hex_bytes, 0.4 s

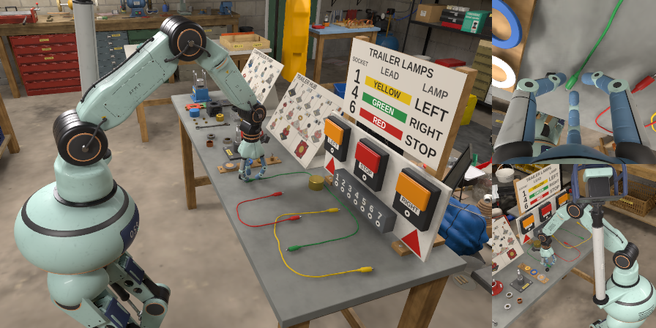R 22 697 1120, 0 100 1, 34 1 -94, 29, tips 0 -22 147, 20 11 147, -19 11 147. Base. Camera 1545, 0 50 87, 100 -1 0

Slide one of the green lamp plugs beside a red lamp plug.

811810884800800800CBA800800800800800800800800800800800800
